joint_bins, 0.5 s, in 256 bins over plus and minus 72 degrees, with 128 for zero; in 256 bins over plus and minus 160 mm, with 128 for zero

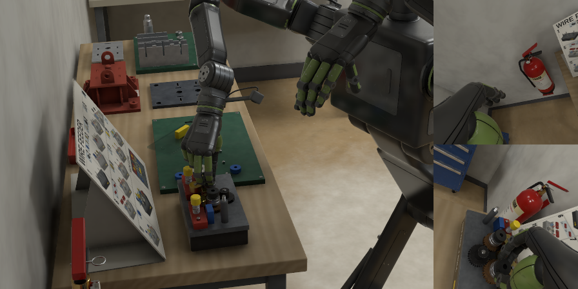R joints 120 46 -137 122 -119 31 -127, 443 -139 965, 1 -1 -100, 78 62 0, 18, tips 16 30 124, 24 63 125, 6 64 125, -10 43 56, -22 42 51. L joints 128 54 -80 113 95 -100 60, 403 210 1279, 0 0 -100, -100 0 0, 96, tips 15 12 123, 21 -106 124, 4 -106 125, -13 -107 122, -28 -104 102. Torso joints 448. Base. Camera 1109 1028 1766, -45 -76 -47, -85 53 -4

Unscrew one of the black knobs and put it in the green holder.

102 115 163 135 112 208 219 76 128 114 131 129 136 129 128 136 130 128 128 128 128 128 128 128 128 128 128 128 128 128 255 128 128 128 128 128 128 128 128 128 128 128 128 128 128 128 128 128 128 128
